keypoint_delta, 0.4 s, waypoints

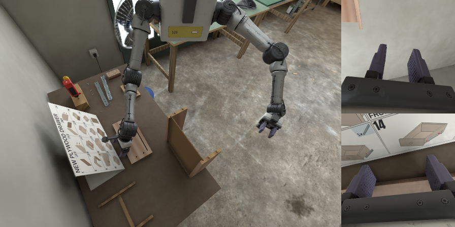R -254 892 315, -42 87 -26, -53 0 85, 90. L 538 723 352, -58 0 -81, 81 0 -58, 40. Base. Camera 1700, 4 85 53, 100 -5 0

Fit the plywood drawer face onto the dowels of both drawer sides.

R523506533501500500499501498 L500500500 B500500500
